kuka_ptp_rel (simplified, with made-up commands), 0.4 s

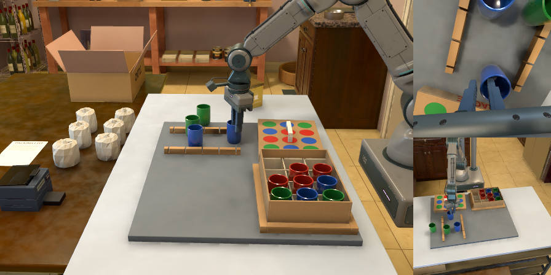R joints 15 31 4 101 -5 47 -31, 565 -118 80, 2 -4 -100, 38 -92 4, 17. Torso joints 573. Base. Camera 613 1116 632, 3 -90 -43, -100 -4 0

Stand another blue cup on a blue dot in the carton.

PTP_REL {A1 -0.03, A2 -0.07, A3 0.00, A4 0.04, A5 -0.01, A6 0.05, A7 0.03}
GRIP(11.3)
